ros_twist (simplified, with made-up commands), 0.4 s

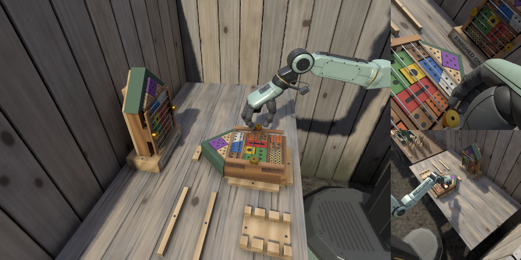R 584 23 118, -1 -1 -100, 99 11 -1, 33, tips 19 30 149, 31 82 150, 8 82 150, -13 49 80. Base. Camera 698 751 637, 15 -79 -59, -99 -11 -10

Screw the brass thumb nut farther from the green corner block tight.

twist: {linear: {x: 0.000, y: 0.000, z: 0.001}, angular: {x: 0.00, y: 0.01, z: 1.16}}
gripper: {position: 0.033}
thumb: {thumb_x: 0.000, thumb_y: 0.000, thumb_z: 0.000}
index: {index_x: 0.000, index_y: 0.000, index_z: 0.000}
middle: {middle_x: 0.000, middle_y: 0.000, middle_z: 0.000}
ring: {ring_x: 0.000, ring_y: 0.000, ring_z: 0.000}
cmd_vel: {linear: {x: 0.000, y: 0.000}, angular: {z: 0.000}}
